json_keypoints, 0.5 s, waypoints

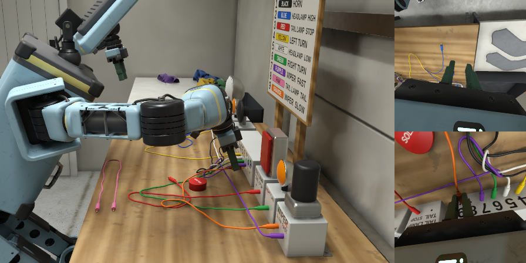R 585 -283 57, 34 -8 -94, 26 97 2, 10. L 366 393 217, 23 -14 -96, 50 87 0, 26. Base. Camera 78 -1334 519, 33 90 -30, 94 -33 3
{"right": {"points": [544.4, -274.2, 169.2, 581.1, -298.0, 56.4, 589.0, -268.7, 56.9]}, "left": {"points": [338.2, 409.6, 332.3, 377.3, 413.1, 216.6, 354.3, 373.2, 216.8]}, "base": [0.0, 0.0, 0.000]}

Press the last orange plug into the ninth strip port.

{"right": {"points": [545.6, -275.0, 157.0, 584.0, -293.6, 44.4, 589.1, -273.9, 44.7]}, "left": {"points": [337.9, 409.7, 332.7, 377.0, 413.3, 217.0, 354.0, 373.3, 217.2]}, "base": [0.1, -0.1, 0.000]}
